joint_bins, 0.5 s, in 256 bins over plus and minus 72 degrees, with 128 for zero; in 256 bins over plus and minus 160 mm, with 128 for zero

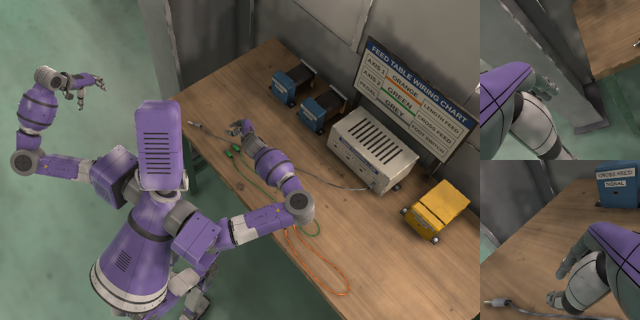R joints 137 41 -103 115 -112 29 -77, 523 58 84, -16 77 -62, 99 14 -9, 9, tips 15 30 124, 15 64 125, 6 43 74, -10 40 66. L joints 118 127 -43 110 116 -89 -6, 248 497 222, 0 0 -100, -100 0 0, 96, tips 15 12 123, 21 -106 124, 4 -106 125, -13 -107 122. Torso joints 288. Base. Camera -242 -593 1565, 39 31 -86, 61 -79 -1

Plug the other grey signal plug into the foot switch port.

124 100 130 115 113 135 133 23 128 128 128 128 128 128 128 128 128 128 128 128 127 129 128 128 128 129 128 255 128 128 128 128 128 128 128 128 128 128 128 128 129 128 128 128
